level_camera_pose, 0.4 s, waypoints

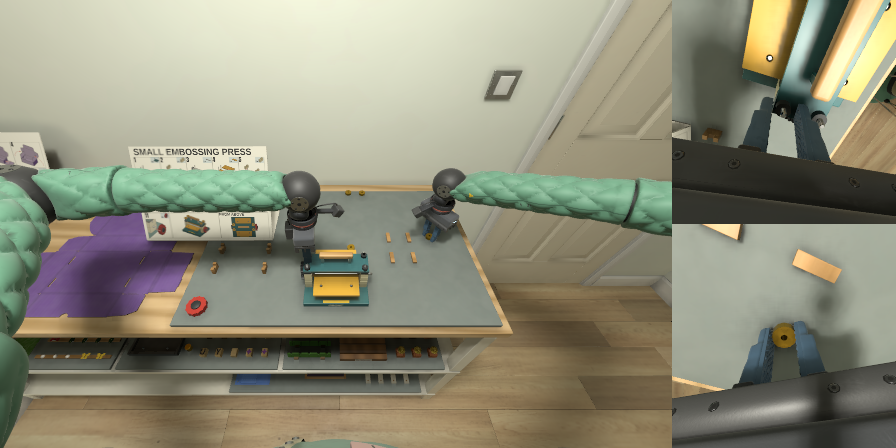R 312 636 583, 0 100 0, -57 0 82, 23. L -77 547 434, 0 100 0, 8 0 -100, 24. Base. Camera 666, 0 71 71, 100 0 0
R578659396500600500443500582023 L481637359500600500508500400024 B500500500

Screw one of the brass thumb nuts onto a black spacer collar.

R576653394500600500436500577010 L479630359500600500513500401024
